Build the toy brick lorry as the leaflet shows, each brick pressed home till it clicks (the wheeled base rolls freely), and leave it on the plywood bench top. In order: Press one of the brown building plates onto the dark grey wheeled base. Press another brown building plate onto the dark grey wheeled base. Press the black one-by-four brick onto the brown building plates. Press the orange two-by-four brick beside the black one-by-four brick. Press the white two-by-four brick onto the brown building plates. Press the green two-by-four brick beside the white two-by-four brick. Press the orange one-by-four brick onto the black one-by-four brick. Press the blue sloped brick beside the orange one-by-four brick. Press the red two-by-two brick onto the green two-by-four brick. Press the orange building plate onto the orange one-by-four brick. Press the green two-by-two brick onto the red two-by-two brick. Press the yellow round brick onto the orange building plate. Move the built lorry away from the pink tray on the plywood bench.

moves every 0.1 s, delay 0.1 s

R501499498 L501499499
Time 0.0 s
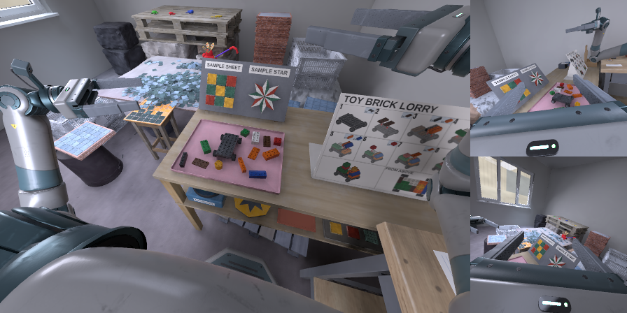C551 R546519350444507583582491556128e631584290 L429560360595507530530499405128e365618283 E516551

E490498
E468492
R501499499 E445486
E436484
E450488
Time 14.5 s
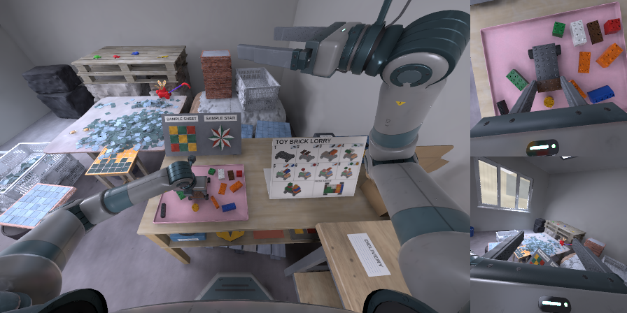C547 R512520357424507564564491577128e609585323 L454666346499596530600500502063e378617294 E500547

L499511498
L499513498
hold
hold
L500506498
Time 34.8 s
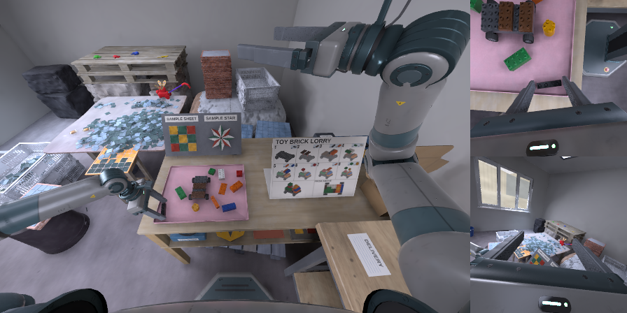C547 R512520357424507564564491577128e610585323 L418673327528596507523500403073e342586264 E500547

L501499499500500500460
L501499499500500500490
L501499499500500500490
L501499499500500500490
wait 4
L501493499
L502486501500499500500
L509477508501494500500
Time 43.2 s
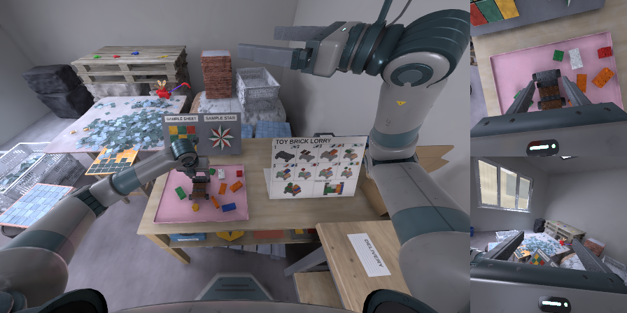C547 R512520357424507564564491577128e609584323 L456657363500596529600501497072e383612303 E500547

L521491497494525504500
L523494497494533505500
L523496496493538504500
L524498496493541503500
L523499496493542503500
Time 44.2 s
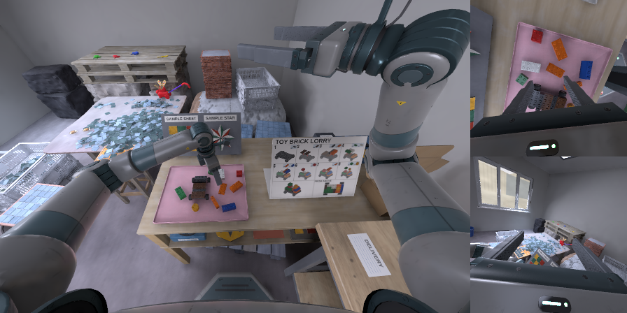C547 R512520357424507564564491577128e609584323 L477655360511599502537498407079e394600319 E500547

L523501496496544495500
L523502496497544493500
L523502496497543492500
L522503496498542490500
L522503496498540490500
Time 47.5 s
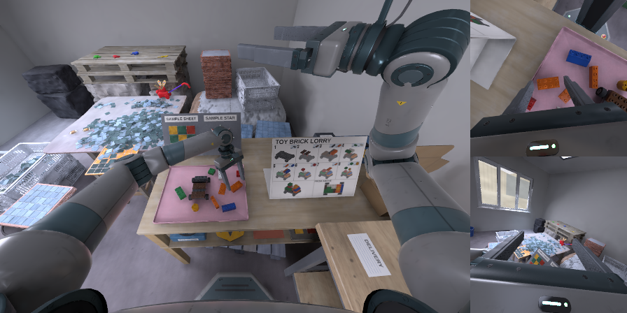C547 R512520357424507564564491577128e609584323 L500667358521594475424500435079e415601327 E500547

L501514501
L501511499
L500506499
hold
hold
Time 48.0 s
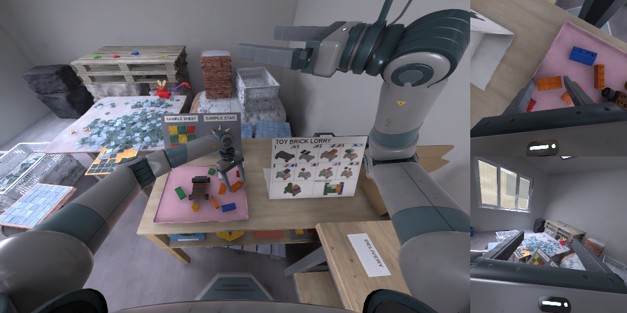C547 R512520357424507564564492577128e609584323 L501672358521594475424500435079e417603326 E500547

hold
L499499499500500499460
L499499499500500499460
L499499499500500500460
L500499499500501500490
L500499499500501500490
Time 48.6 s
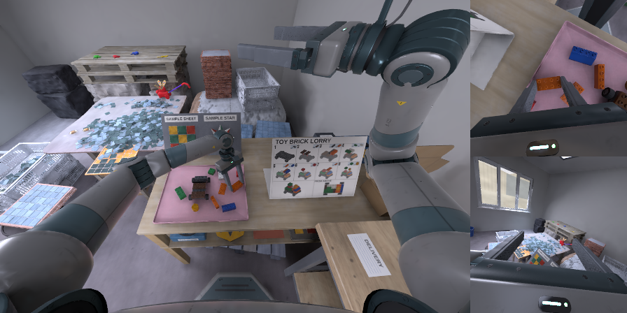C547 R512520357424507564564491577128e609584323 L501672358522594475424500435062e416603326 E500547

L500499499500500500490
hold
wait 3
L499494499
L498487499
L496480499500497500500
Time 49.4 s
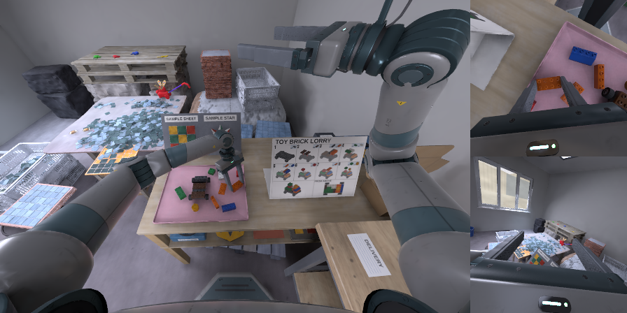C547 R512520357424507564564492577128e609584323 L501671358521594475424500435062e417602326 E500547

L493478500500492500500
L489478501500485500500
L485479503500478500500e476500493
L483481504500471500500
L481484504500464499500
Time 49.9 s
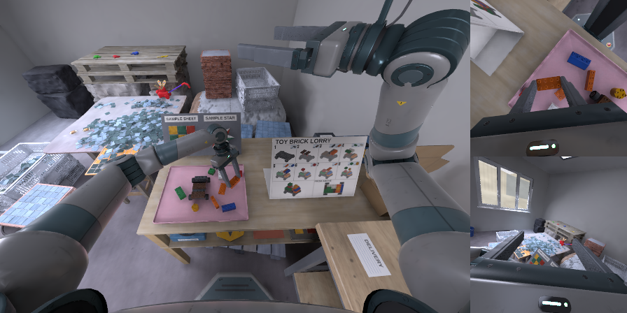C547 R512520357423507564563492577128e609584323 L496662359526595480439500420062e410600325 E500547

L479486505500459499500
L478487505500456500500
L477488506500455500500
L477489505500455500500
L476490506500455500500
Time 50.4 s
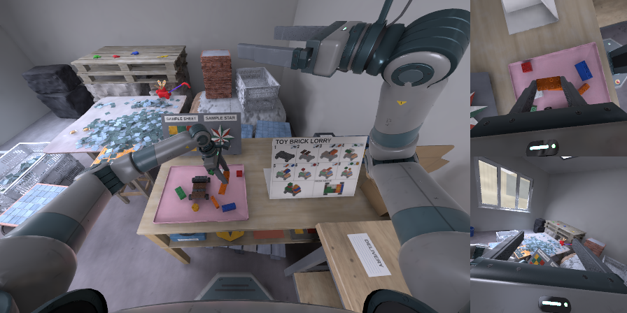C547 R512520357423507564563491577128e609584323 L487656362533594501501500400062e395602318 E500547

L475491506500454500500
L474491506500454500500
L473492505500454500500e492512486
L473492505500455500500
L472493504500455500500
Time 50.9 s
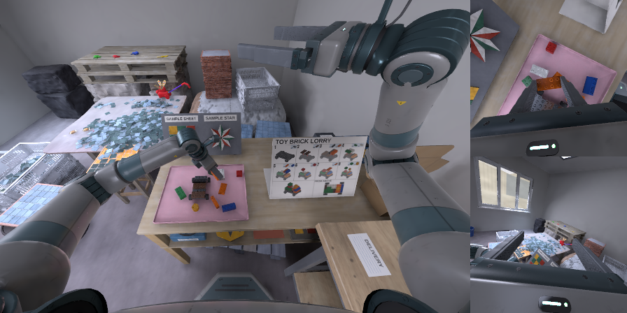C547 R512520357424507564563491577128e609584323 L475652365525594522567500425062e386605311 E500547

L472494504500455500500
L472495503500457500500
L472496503500462500500
L472497503500468500500e499500499
L473501502500476501500e491492500
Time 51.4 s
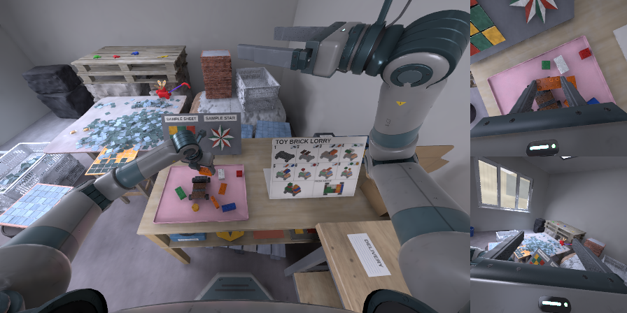C547 R512520357424507564563491577128e609585323 L462650367506594532598499482062e386610307 E500547

L474504502500483501500e488491498
L480511501500490501500
L488515500
L494514499
L498510499
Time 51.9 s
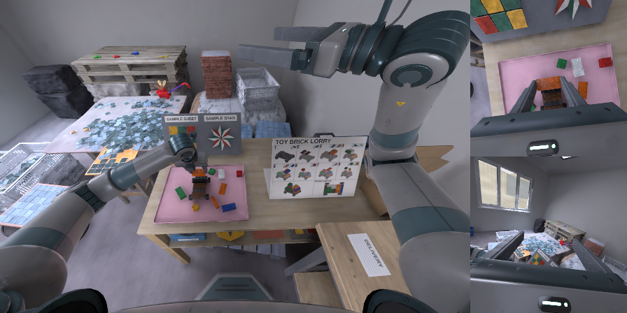C547 R512520357424507564564491577128e609585323 L454654368499595533600501503062e383609305 E500547

L500505499
hold
L500500499
L500500499
hold
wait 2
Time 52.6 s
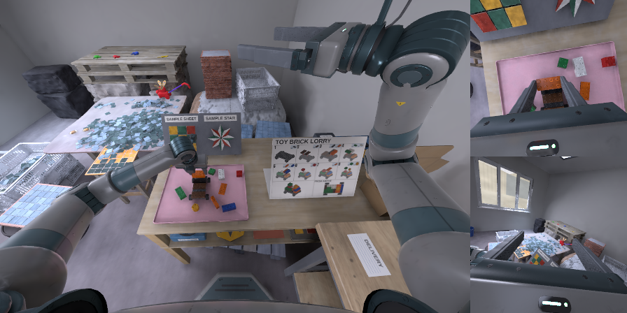C547 R512520357424507564564491577128e609585323 L453657368498594533600501503062e382610304 E500547

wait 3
L501499500501500499500
L501501500
L501504500
L501508500
L501511499
L500512499
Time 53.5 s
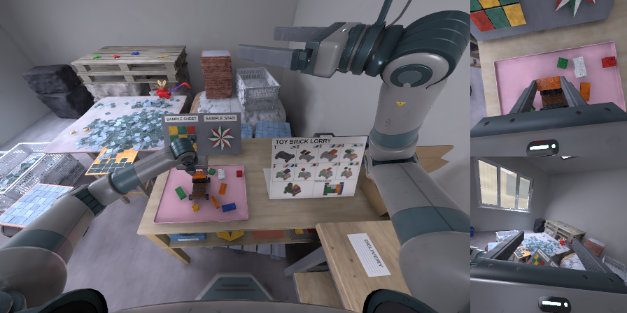C547 R512520357424507564564491577128e609585323 L454659368499594533600500503062e382611303 E500547

L500510498
L500506498
L500504498
hold
L500502499
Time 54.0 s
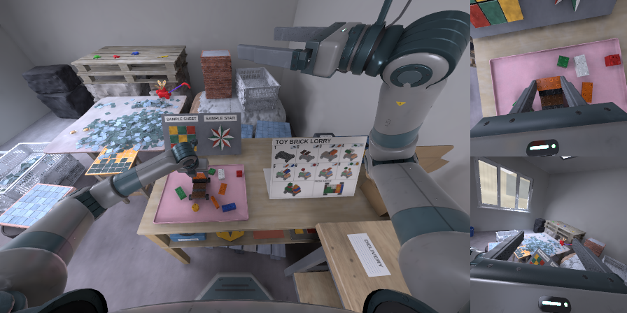C547 R512520357424507564564491577128e609585323 L454663368499594534600500503062e382613302 E500547

L501501499
L502501499
hold
L501502499
L500502499
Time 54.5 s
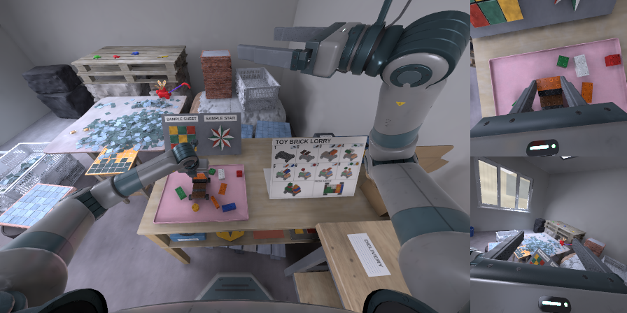C547 R512520357424507564564491577128e609585323 L454663368499594534600500503062e383613302 E500547

L500505499
L500509499
L500512498499500500500
L500514498
hold
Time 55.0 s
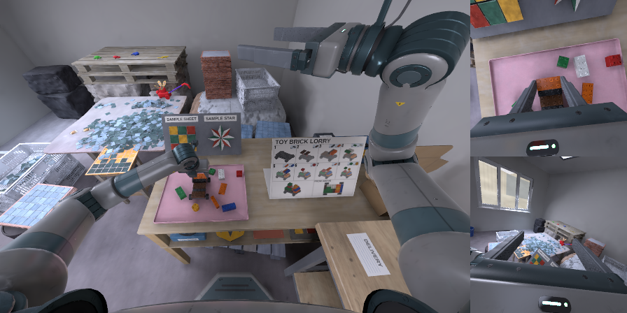C547 R512520357424507564564491577128e609585324 L454664369499594535600500503062e383613302 E500547

L500511498
L500506497
L500502497
L500501498
hold
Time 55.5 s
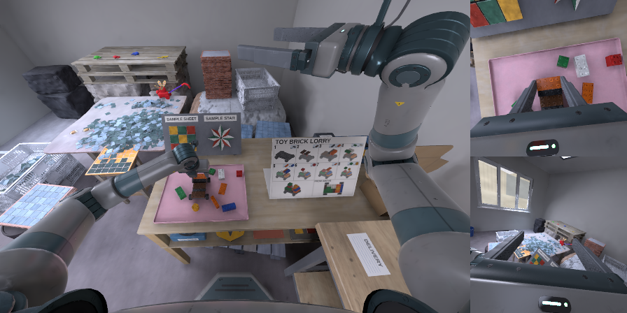C547 R512520357424507564564492577128e609585323 L454664369499594534600500503062e383613302 E500547

hold
hold
hold
hold
hold
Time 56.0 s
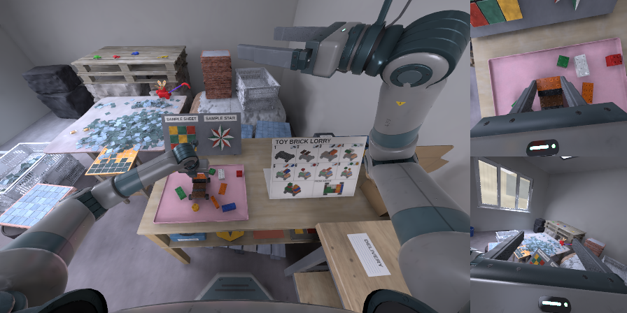C547 R512520357424507564564491577128e609585323 L454664368499594534600500503062e383613302 E500547

L500506498
L500511498
L500514498
L499516498498500500500
hold
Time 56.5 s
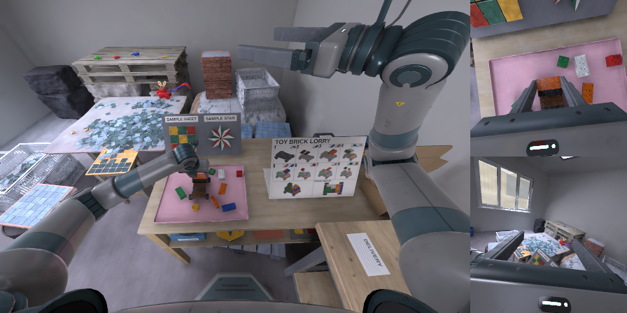C547 R512520357424507564564491577128e609585324 L454664369499594534600500503062e383614303 E500547

L499515497
L500509497
L500503497499500500500
L500501497
hold
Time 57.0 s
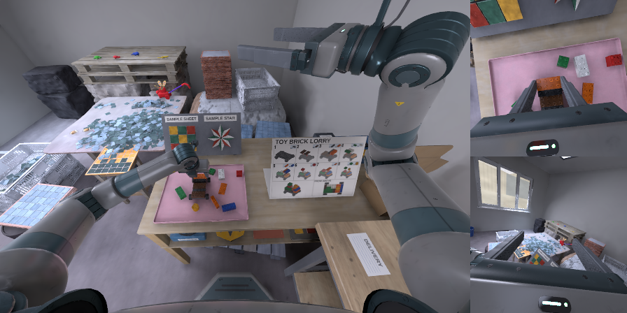C547 R512520357424507564564492577128e609585323 L454664369499594534600500503062e383614302 E500547

hold
hold
hold
hold
hold
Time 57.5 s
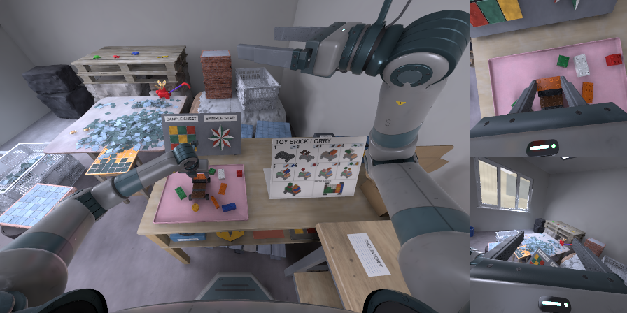C547 R512520357424507564564491577128e609585323 L454664368499594534600500503062e383614302 E500547

hold
L500499499500500500500
hold
hold
hold
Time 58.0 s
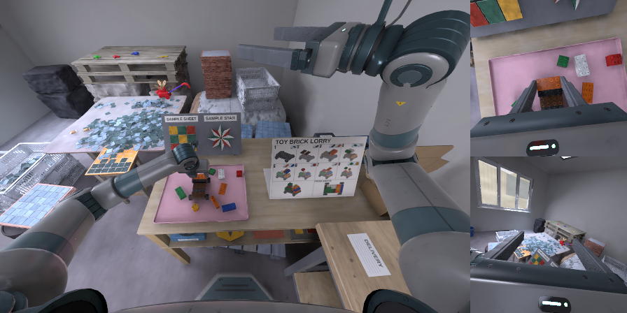C547 R512520357424507564564491577128e609585323 L454664368499594534600500503062e383614302 E500547

L500499499500500500511
hold
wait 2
L500498499
L500495499
L500489499
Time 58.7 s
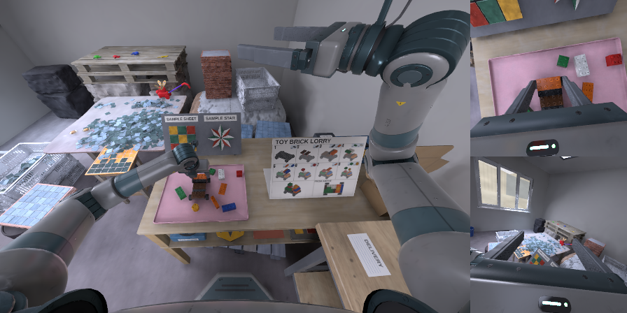C547 R512520357424507564564491577128e609585323 L454664368499594534600500503073e383613302 E500547

L500478499
L505469501
L520470506500498500500
L536478512500496500490e534491531
L548494517500495500500e542488536
